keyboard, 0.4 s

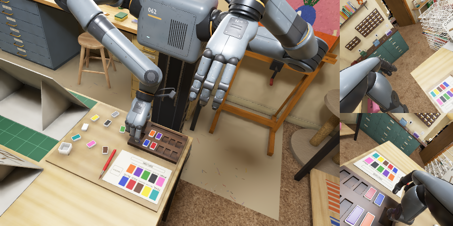R -20 675 557, 1 100 0, -38 0 -92, 22, tips 17 20 123, 26 72 124, 6 44 72, -13 40 65. L 122 288 396, 0 100 0, 43 0 90, 96, tips 17 13 122, 29 -106 123, 6 -107 125, -18 -107 121. Camera 742, 10 70 71, 99 -14 0

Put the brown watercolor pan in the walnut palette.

R> a89 f6 s35 q14 x1 index 0 0 1 ring 0 0 1
